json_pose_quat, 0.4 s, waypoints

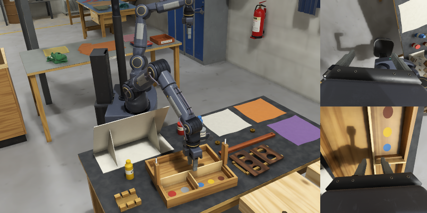R 354 -634 96, 0 0 -100, 36 -93 0, 43. L 408 272 482, 0 0 -100, 0 -100 0, 110. Base. Camera 242 -1803 1060, -2 88 -48, 100 0 -4
{"right": {"position": [0.354, -0.634, 0.096], "rotation": [0.001, -0.983, -0.184, -0.001], "gripper": 0.043}, "left": {"position": [0.408, 0.272, 0.482], "rotation": [0.000, -1.000, 0.000, 0.001], "gripper": 0.110}, "base": [0.000, 0.000, 0.000]}

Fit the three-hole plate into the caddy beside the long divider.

{"right": {"position": [0.354, -0.634, 0.238], "gripper": 0.060}, "left": {"rotation": [0.000, -1.000, 0.000, 0.000]}}
